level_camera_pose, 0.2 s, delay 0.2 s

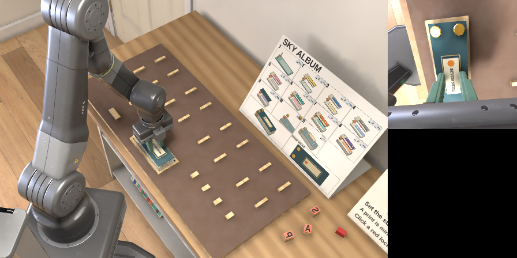R -118 1144 797, 0 100 0, 82 0 58, 25. Base. Camera 1208, 0 80 60, 100 0 0
R470786449500600500582500558025 B500500500

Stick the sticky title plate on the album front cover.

R470787449500600500582500558019
